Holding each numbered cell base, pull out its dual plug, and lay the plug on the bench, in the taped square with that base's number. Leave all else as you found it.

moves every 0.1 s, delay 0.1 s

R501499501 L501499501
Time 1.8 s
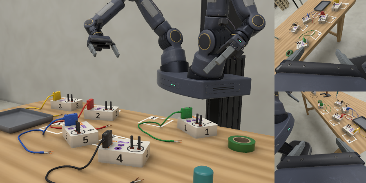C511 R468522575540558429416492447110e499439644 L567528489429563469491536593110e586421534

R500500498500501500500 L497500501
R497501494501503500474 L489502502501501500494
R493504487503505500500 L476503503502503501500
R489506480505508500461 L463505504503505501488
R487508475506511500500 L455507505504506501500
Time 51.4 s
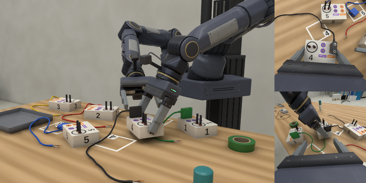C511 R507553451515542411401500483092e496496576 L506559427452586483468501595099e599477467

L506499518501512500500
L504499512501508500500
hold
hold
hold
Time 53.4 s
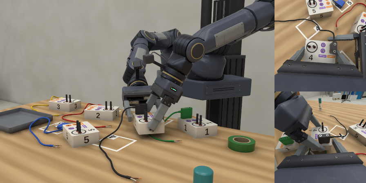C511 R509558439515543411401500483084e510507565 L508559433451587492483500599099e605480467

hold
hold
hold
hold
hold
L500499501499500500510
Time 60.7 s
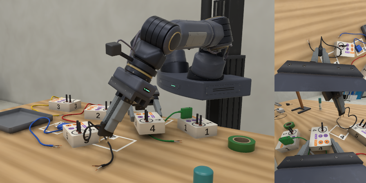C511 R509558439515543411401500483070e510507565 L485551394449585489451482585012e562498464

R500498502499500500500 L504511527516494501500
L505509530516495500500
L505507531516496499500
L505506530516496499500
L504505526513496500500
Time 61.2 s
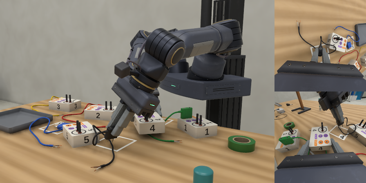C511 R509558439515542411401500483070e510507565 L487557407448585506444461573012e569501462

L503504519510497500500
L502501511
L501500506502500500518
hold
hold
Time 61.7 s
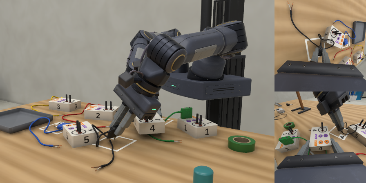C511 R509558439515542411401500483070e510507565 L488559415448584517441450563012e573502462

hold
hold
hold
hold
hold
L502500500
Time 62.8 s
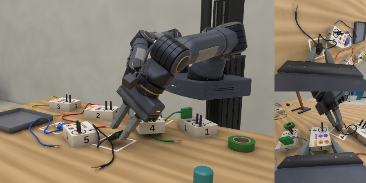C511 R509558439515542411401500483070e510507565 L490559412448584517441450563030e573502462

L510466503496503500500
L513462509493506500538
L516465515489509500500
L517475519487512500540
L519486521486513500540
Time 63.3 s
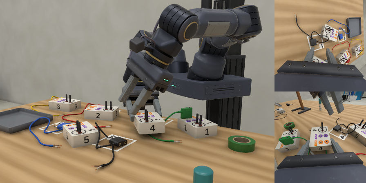C511 R509558439515542411401500483070e510507565 L496542416450586511448459575048e582491462

L520495521485513500540
L519499521485513500540
L519500521485513500500
L519502521486513500500
L519504521486513500500
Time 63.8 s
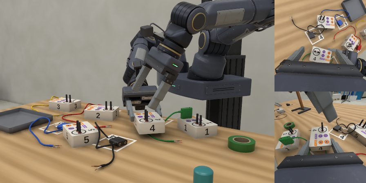C511 R509558439515542411401500483070e510507565 L506541427451587499468483593110e601480466

L516506518488511500500
L512506514491508500500
L507505509495505500500
L504501504498502500500
hold
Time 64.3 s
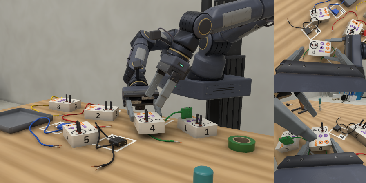C511 R509558439515542411401500483070e510507565 L513544433450586492483500599110e611475470

L501499501
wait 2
L499503502
L498507501
L496514501
L495520500499500500496
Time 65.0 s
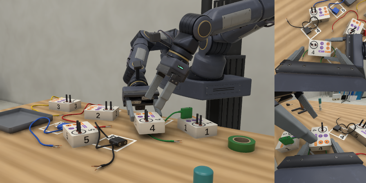C511 R509558439515542411401500483070e510507565 L512546433451587492483500599110e611476470

L494524500
L494523500
L495518500
L496512501
L499506501
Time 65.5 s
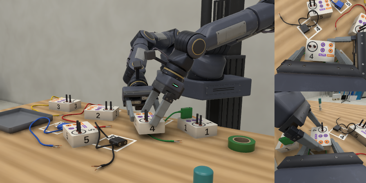C511 R509558439515542411401500483070e510507565 L509557433451587491483500599106e607482467

hold
hold
L500498502500500500482
hold
hold
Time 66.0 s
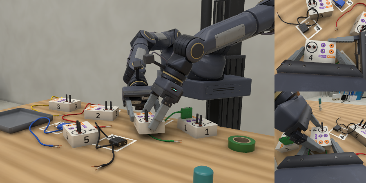C511 R509558439515542411401500483070e510507565 L509559433451587491483500599106e606483466

hold
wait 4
R501499501500500500522
hold
hold
hold
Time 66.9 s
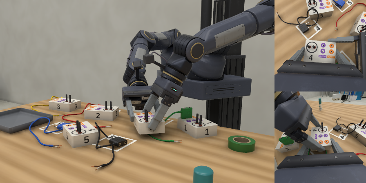C511 R509558439515542411401500483070e510507565 L509559433451587491483500599099e606483466

hold
R501499502
R500498504
R499495509
R498492516 L501498500
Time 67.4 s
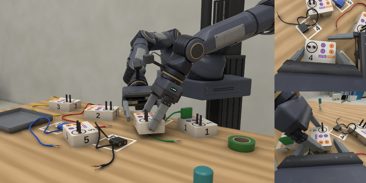C511 R509558439515542411401500483092e510507566 L509559433451587491483500599099e606483466

R497488524 L501498500500499500500
R497487527 L500496496500496500500
R497489524 L500492491500491500500
R499493515 L500490485500487500500
R502496507 L500489480499483500500
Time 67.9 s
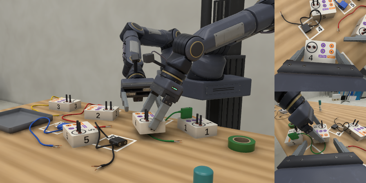C511 R507553450515542411401500484092e497497575 L508558431452587489477500597099e605481466

R505497502500499500500 L500489478499481500500
R509497501501498500500 L500491478499480500500
R513497501501497500500 L500495478500480501500
R515497501 L500497478500481500500
R516496500500498501500 L500498479499481500500
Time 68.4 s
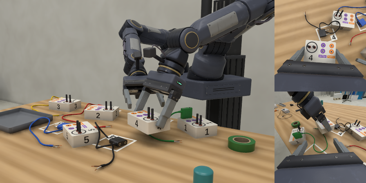C511 R510552451517543411402500481092e497495575 L508554419458587473445500584099e598474467

R516496500500497501500 L500498479499481500500
R515496501501497500500 L501498478500480500500
R515496501501497500500 L501498478500480500500
R515496501501497500500 L500499480499482500500
R515497501 L500502482499483500500
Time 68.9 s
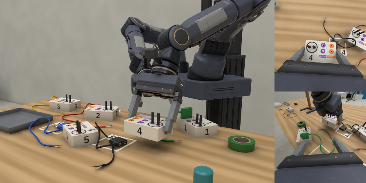C511 R517551451521544413403500477092e499492574 L508554407469587461421500561099e588473467

R515496501500498500500 L500505485500485500500
R516496501500497501500 L501509488500488500500
R516496501501497501500 L501512490499490500500
R516496501501497500500 L500513491499491500500
R515496501500497500500 L496510491500493500500
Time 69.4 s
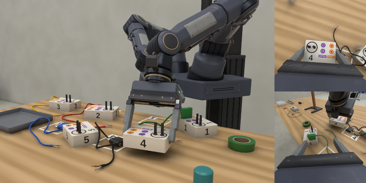C511 R526549451525546414404500472092e503489572 L508559398482587453407500536099e579477466

R514497501500497500500 L493506492500496500500
R515497501501497500500 L489503492499498500500
R516496501 L487500492
R515496501500498500500 L486499494
R513497501500498500500 L487499494500500500500
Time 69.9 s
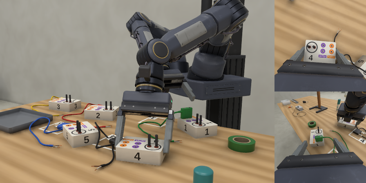C511 R534548451529546416405500467092e506487570 L503563392486586452404500529099e571484465

R510497501501498500500 L490500496
R506498501 L494500498
R503498501 L498500500500500500510
hold
hold
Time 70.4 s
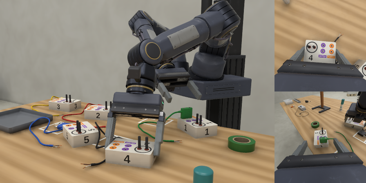C511 R539547451531547418406500465092e508486569 L499563390486587452404500529099e566488465

hold
hold
hold
hold
hold
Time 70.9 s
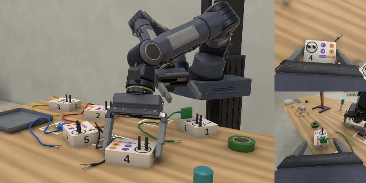C511 R538547450531547418406500465092e508485569 L498563390486587452404500529109e566489465

L501494503
L502488505
L502479506
L503472508
L505470512500502500500
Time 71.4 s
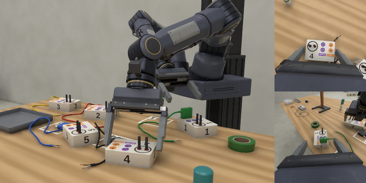C511 R538547450531547418406500465092e508485569 L499559391486587452404500528109e567485465

L509473515501504499479
L514481520502508498500
L519489526503512498460
L523494529503515497460e534484503
L525496530503516497460
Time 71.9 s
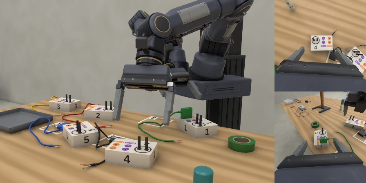C511 R538547450531547418406500465092e508486569 L503548399483588455407501537109e578473468

L525498532504516497500
L525498532504516497500
L525498531504517497460
L526498531504517496460
L526498531504516496460
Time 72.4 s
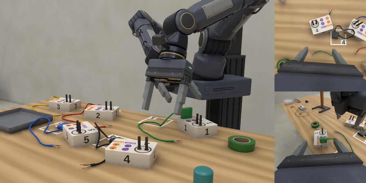C511 R538547451531547418406500465092e508486569 L518547416476591467424503565077e595464472

L525498532504516497462
L526497532504516497500
L526497531504516497500
L525498530504516497500
L525498529504516497500
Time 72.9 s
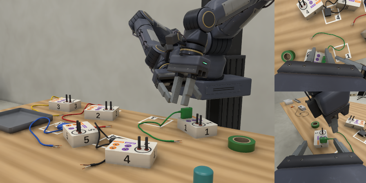C511 R539547451531547418406500465092e508486569 L532546433475595481447503585031e609458479

L520498524503513497500e518500508
L514498517503509498500
L507499509
hold
hold
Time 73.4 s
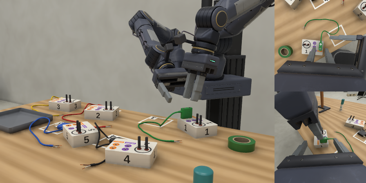C511 R539547451531547418406500465092e508486569 L540545443476597491465500593031e617456484

hold
R501503499 L500501501
R502508497 L499505501
R504515493 L498509500
R506520489499500501492 L497513500500501500493
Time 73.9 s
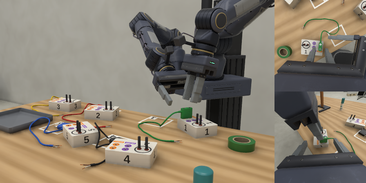C511 R539549449531547418406500465092e509487568 L540547443475597491465500593031e617457483

R507524487 L497515499
R506524487500500500500 L497514500
R504518490 L498511500
R504512494e509520494 L498508501
R502506497e504513499
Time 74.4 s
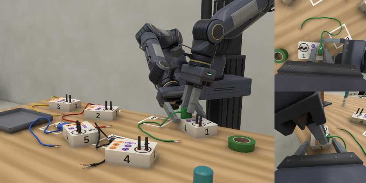C511 R542561442531547418406500465084e516500563 L538555442475597491465500594024e615461479

Re503505499
hold
R500498502500500500474 L501499501500500500475
hold
hold
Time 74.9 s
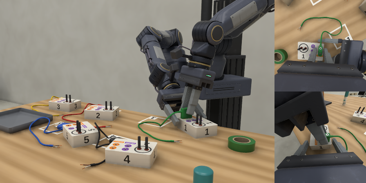C511 R542562442531547418406500465083e517503562 L538555442476597491465500594024e615462479

R501499501
hold
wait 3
R502503502 L500498501
R503507503501500500500 L500497501
R503512504502499501500 L500494501499500500500
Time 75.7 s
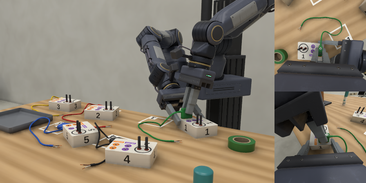C511 R542562442531547418406500465069e517503562 L538555442476597491465500594012e615462479

R504516504503499501500 L499491501
R505517504 L499486501
L499482501500500501500
R504514504 L500479501
R503510503502500500500 L500483501
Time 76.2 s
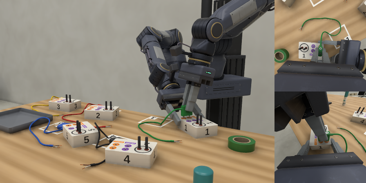C511 R542562442531547417406500465069e517503562 L538552442476597491465500594012e615460480

R502506502501500500500 L501489500
R501502502500500500500 L501493501
R501501502 L501496501
hold
hold
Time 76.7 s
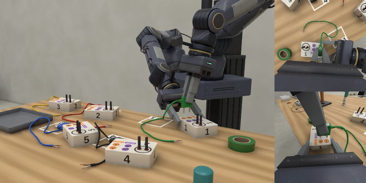C511 R542562442531547417406500465069e517503562 L538547442475596491465500594012e615458482

hold
R501499501
hold
hold
R500499502
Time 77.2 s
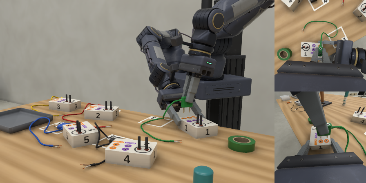C511 R542562442531547417406500465069e517503562 L538547442475596491465500594012e615457482

R500499502500500500523
hold
hold
L501498501
hold
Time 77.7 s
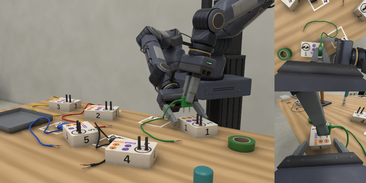C511 R542562442531547417406500465092e517503562 L538547442475596491465500594012e615457482

hold
L500498501
L500497501
hold
R500497503 L501497501
R500494505
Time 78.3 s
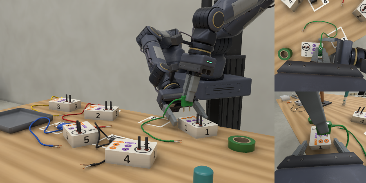C511 R542562442531547418406500465092e517503562 L538546442475596491465500594012e615457482

R498488508 L501497502
R496482512 L500497502
R495476514 L500497501
R496474515 L500497501
R496477516
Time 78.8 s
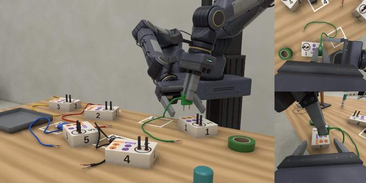C511 R540555446531547417406500465092e511494566 L538545442475596491465500594012e615457483

R498480519 L500498503501499500500
R500484523 L495501506505498502500
R502487526 L488504511508497504500
R504491527 L483508515512496506500
R505492529 L479510518515495507500
